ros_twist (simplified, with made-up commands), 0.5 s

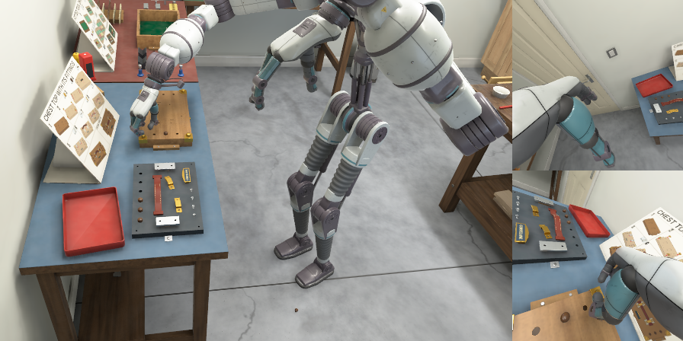R 726 -274 870, 0 1 -100, 90 43 0, 13, tips 24 35 133, 26 82 135, 9 55 93. L 646 427 1415, 0 0 -100, -100 0 0, 119, tips 21 14 152, 30 -130 154, 6 -130 154. Base. Camera 1181 1109 1906, -45 -63 -64, -86 51 10

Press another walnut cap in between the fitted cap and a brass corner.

right_twist: {linear: {x: 0.102, y: 0.218, z: -0.002}, angular: {x: 0.00, y: 0.00, z: 0.20}}
right_gripper: {position: 0.013}
right_thumb: {thumb_x: 0.000, thumb_y: 0.000, thumb_z: 0.000}
right_index: {index_x: 0.000, index_y: 0.000, index_z: 0.000}
right_middle: {middle_x: 0.000, middle_y: 0.000, middle_z: 0.000}
left_twist: {linear: {x: 0.000, y: 0.000, z: 0.000}, angular: {x: 0.00, y: 0.00, z: 0.00}}
left_gripper: {position: 0.119}
left_thumb: {thumb_x: 0.000, thumb_y: 0.000, thumb_z: 0.000}
left_index: {index_x: 0.000, index_y: 0.000, index_z: 0.000}
left_middle: {middle_x: 0.000, middle_y: 0.000, middle_z: 0.000}
cmd_vel: {linear: {x: 0.000, y: 0.000}, angular: {z: 0.000}}
